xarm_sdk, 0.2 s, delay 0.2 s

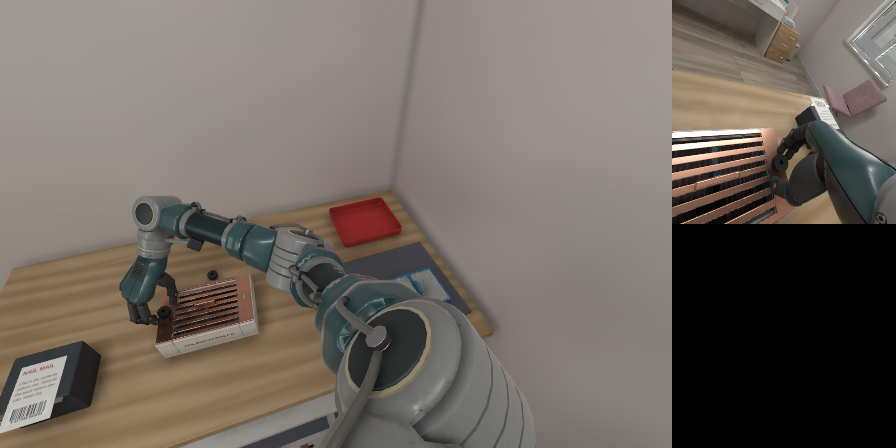R 589 -243 82, -1 -1 -100, -2 100 -1, 33, tips 16 23 124, 24 71 125, 6 71 125, -10 42 58, -22 40 52. Base. Head -64 44. Camera 90 -79 693, 31 -65 -69, -90 -43 0
arm.set_servo_cartesian([588.8, -242.7, 81.8, -179.3, -0.4, -178.7])
arm.set_gripper_position(292)
arm.move_thumb(15.7, 23.3, 123.8)
arm.move_index(23.6, 71.5, 125.4)
arm.move_middle(5.9, 71.1, 125.1)
arm.move_ring(-9.9, 42.1, 57.7)
arm.move_little(-21.8, 40.5, 52.4)
base.move(0.0, 0.0, 0.0)
head.move(-64.4, 43.8)

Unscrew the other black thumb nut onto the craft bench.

arm.set_servo_cartesian([587.5, -241.6, 81.9, -179.2, 0.2, -229.2])
arm.set_gripper_position(302)
arm.move_thumb(15.3, 22.6, 123.8)
arm.move_index(23.6, 71.6, 125.4)
arm.move_middle(5.8, 72.1, 125.0)
arm.move_ring(-9.8, 39.8, 65.9)
arm.move_little(-20.5, 38.6, 57.7)
base.move(-0.1, 0.0, 0.0)
